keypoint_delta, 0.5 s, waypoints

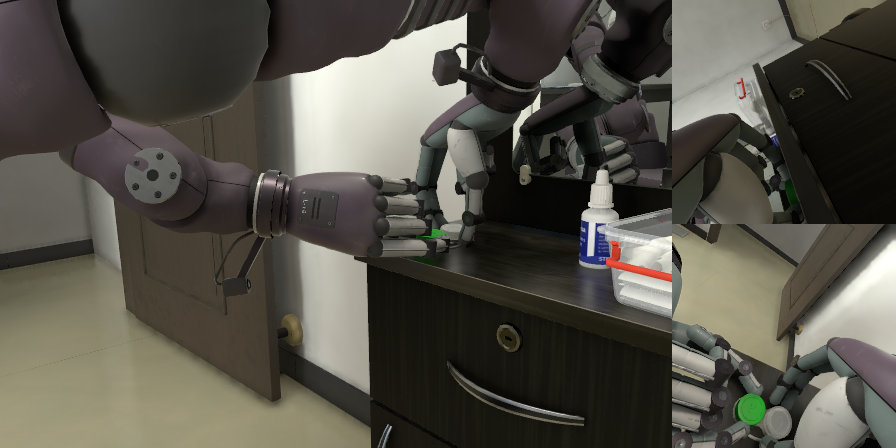R 119 151 645, -3 100 1, -42 -2 91, 31, tips 14 18 140, 23 64 140, 7 66 140, -9 36 57, -24 36 52. L 87 153 626, 81 20 56, -57 1 82, 8, tips 13 -26 138, 18 -63 140, 7 -35 72, -9 -34 62, -22 -33 56. Camera 789, -1 21 98, 100 4 0

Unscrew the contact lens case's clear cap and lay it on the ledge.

R502498500487501503507501500t500499500i500501501m500498500r500495509l501496509 L500503500505500493495500507t505470489i501529488m500499494r500497495l499498495
